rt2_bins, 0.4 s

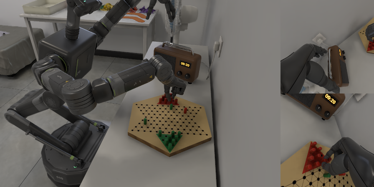R 636 -100 53, 0 0 -100, 54 84 0, 1, tips 15 35 124, 16 56 125, 7 45 63, -10 43 56, -22 42 51. L 512 138 330, 0 0 -100, -100 0 0, 96, tips 15 12 123, 21 -106 124, 4 -106 125, -13 -107 122, -28 -104 102. Base. Camera 734 -895 625, -24 78 -57, 96 29 0

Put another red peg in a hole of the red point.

0 128 128 122 128 128 128 255 128 124 130 127 132 130 128 128 128 128 128 128 128 128 128 128 128 128 128 128 128 0 128 128 128 128 128 128 128 128 128 128 128 128 128 128 128 128 128 128
